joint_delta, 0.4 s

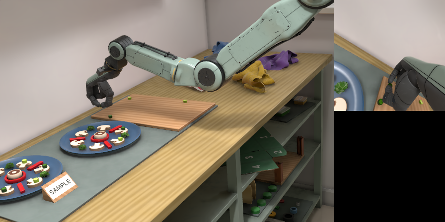R joints -1 46 62 -7 -70 10, 867 13 55, 3 -1 -100, 99 -15 3, 1, tips 23 39 129, 25 66 131, 8 53 81, -14 50 72. Torso joints 603. Base. Camera -275 1278 627, 53 -78 -34, -84 -53 -10

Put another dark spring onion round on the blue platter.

R420484531451471576499t501504499i501496498m500500498r500500500 B500500500
